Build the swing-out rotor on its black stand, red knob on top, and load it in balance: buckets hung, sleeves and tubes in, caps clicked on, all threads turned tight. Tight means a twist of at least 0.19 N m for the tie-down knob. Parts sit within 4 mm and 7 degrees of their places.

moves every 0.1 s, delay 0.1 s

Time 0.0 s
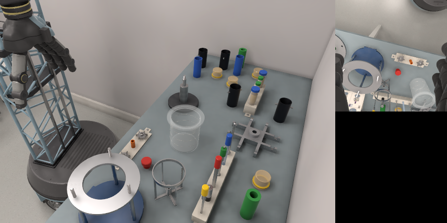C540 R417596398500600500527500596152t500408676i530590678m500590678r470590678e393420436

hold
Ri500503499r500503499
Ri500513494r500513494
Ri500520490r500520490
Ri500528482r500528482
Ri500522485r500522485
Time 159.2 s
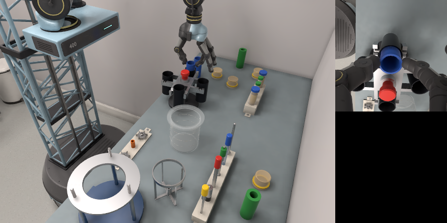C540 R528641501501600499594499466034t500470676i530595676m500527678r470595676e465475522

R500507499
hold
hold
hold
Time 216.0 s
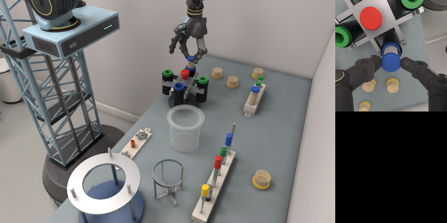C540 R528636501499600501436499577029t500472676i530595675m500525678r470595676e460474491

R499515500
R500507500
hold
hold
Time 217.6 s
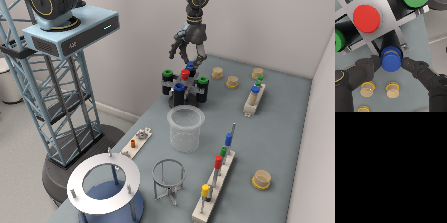C540 R528641501500600501436499577031t500471676i530595675m500526678r470595676e463476491

R505475499
R520472497
R536479495500499500500
R549491494500498501500i500513493m500501500r500514492
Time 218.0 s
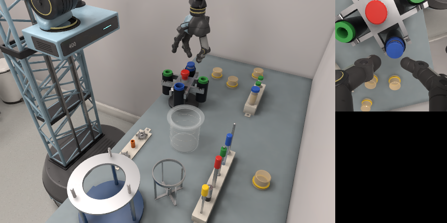C540 R533631500500600501436500577032t500471676i530595675m500526678r470596676e459473491

R552500494i500517491r500517490
R553504494500499500500i500521487r500517490
R553506493500498499500i500517488r500516489
R553506493i500512491r500513490e531528498
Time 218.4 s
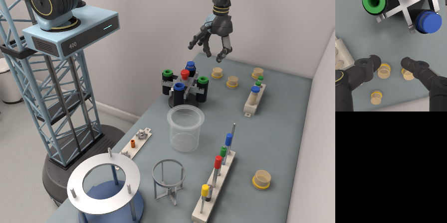C540 R554631497498600501435498576033t500471676i530614665m500527678r470612667e469482487

R553506494500498499500i500508494
R553506495r500505495
R553507493499499499500i500502498
R552507492499498498500
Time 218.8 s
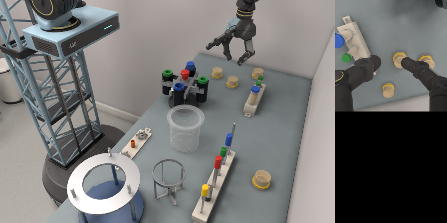C540 R576634495498600501433498574033t500471676i530624658m500527678r470623658e482494486

R552508494
R550512494500499499500
R546517494500499499500r500501500
R533521496
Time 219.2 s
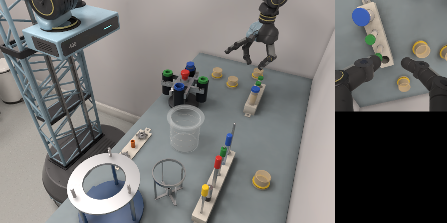C540 R597638492498600501431498573033t500471676i530624657m500527678r470624657e495511485

R519520498
R507512499
R502505499
hold
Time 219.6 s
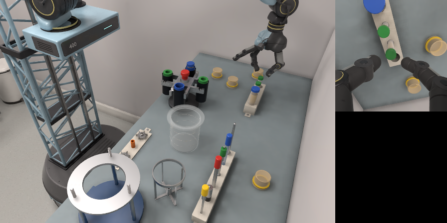C540 R604644491499600501431499572033t500471676i530624657m500527678r470625657e501523486

hold
hold
hold
hold
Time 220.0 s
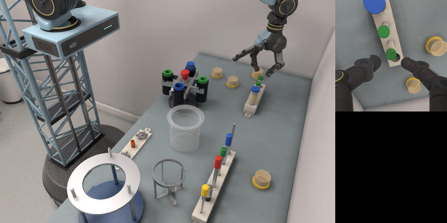C540 R604645491500600500431499572033t500471676i530624657m500527678r470625657e501522486

hold
hold
hold
hold
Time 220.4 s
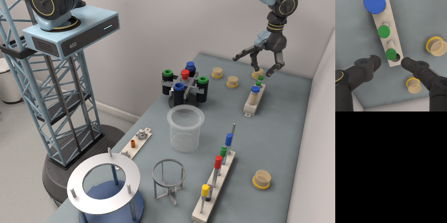C540 R604645491500600500431500572033t500471676i530624657m500527678r470625657e501522486

hold
hold
R500507500
R499515499
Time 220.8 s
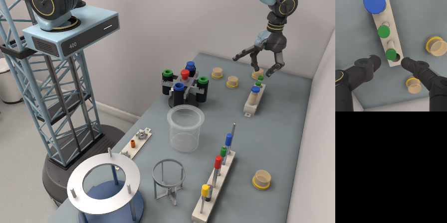C540 R604645491500600500431500572033t500471676i530624657m500527678r470625657e501522486

R499519499
R499516499t500501500m500499500
R500509500t500505500m500495500
R500504500
